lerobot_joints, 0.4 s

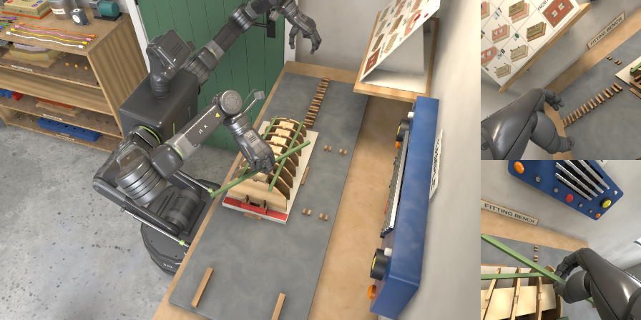R joints 143 39 -99 111 86 -98 97, 494 -162 206, 8 4 -100, 88 -48 5, 5, tips 16 37 123, 23 58 125, 6 57 124, -10 42 56, -22 42 51. L joints 141 74 -86 102 91 -98 27, 452 400 242, -2 3 -100, -100 0 2, 62, tips 15 -8 124, 24 -85 126, 7 -85 126, -10 -40 66, -21 -39 59. Torso joints 160. Base. Camera 755 -819 1071, -30 58 -76, 92 37 -8
{"right_j1.pos": 142.9, "right_j2.pos": 38.8, "right_j3.pos": -98.5, "right_j4.pos": 111.0, "right_j5.pos": 86.1, "right_j6.pos": -97.6, "right_j7.pos": 96.9, "right_grip.pos": 6, "right_thumb_x.pos": 15.5, "right_thumb_y.pos": 37.0, "right_thumb_z.pos": 123.2, "right_index_x.pos": 23.3, "right_index_y.pos": 57.8, "right_index_z.pos": 124.9, "right_middle_x.pos": 6.0, "right_middle_y.pos": 57.2, "right_middle_z.pos": 124.4, "right_ring_x.pos": -9.9, "right_ring_y.pos": 42.3, "right_ring_z.pos": 56.0, "right_little_x.pos": -21.8, "right_little_y.pos": 41.5, "right_little_z.pos": 50.8, "left_j1.pos": 140.8, "left_j2.pos": 74.0, "left_j3.pos": -85.9, "left_j4.pos": 102.2, "left_j5.pos": 91.0, "left_j6.pos": -97.7, "left_j7.pos": 27.0, "left_grip.pos": 64, "left_thumb_x.pos": 15.2, "left_thumb_y.pos": -8.0, "left_thumb_z.pos": 124.3, "left_index_x.pos": 24.0, "left_index_y.pos": -84.7, "left_index_z.pos": 125.6, "left_middle_x.pos": 6.6, "left_middle_y.pos": -85.0, "left_middle_z.pos": 125.6, "left_ring_x.pos": -10.0, "left_ring_y.pos": -40.4, "left_ring_z.pos": 66.2, "left_little_x.pos": -21.4, "left_little_y.pos": -38.5, "left_little_z.pos": 59.0, "t1.pos": 160.5, "forward.pos": 0.0, "left.pos": 0.0, "turn_left.pos": 0.0}

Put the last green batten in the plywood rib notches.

{"right_j1.pos": 141.2, "right_j2.pos": 29.2, "right_j3.pos": -93.4, "right_j4.pos": 107.8, "right_j5.pos": 89.1, "right_j6.pos": -91.4, "right_j7.pos": 87.7, "right_grip.pos": 0, "right_thumb_x.pos": 16.3, "right_thumb_y.pos": 47.6, "right_thumb_z.pos": 119.9, "right_index_x.pos": 22.5, "right_index_y.pos": 52.7, "right_index_z.pos": 123.3, "right_middle_x.pos": 5.7, "right_middle_y.pos": 51.4, "right_middle_z.pos": 121.7, "right_ring_x.pos": -10.0, "right_ring_y.pos": 42.5, "right_ring_z.pos": 55.9, "right_little_x.pos": -21.0, "right_little_y.pos": 40.7, "right_little_z.pos": 51.2, "left_j1.pos": 140.9, "left_j2.pos": 74.0, "left_j3.pos": -85.8, "left_j4.pos": 102.2, "left_j5.pos": 91.1, "left_j6.pos": -97.8, "left_j7.pos": 27.0, "left_grip.pos": 65, "left_thumb_x.pos": 15.4, "left_thumb_y.pos": -8.1, "left_thumb_z.pos": 124.4, "left_index_x.pos": 24.0, "left_index_y.pos": -84.9, "left_index_z.pos": 125.6, "left_middle_x.pos": 6.6, "left_middle_y.pos": -85.2, "left_middle_z.pos": 125.7, "left_ring_x.pos": -10.0, "left_ring_y.pos": -40.5, "left_ring_z.pos": 65.5, "left_little_x.pos": -21.2, "left_little_y.pos": -38.6, "left_little_z.pos": 58.9, "t1.pos": 159.9, "forward.pos": -0.1, "left.pos": 0.0, "turn_left.pos": 0.0}
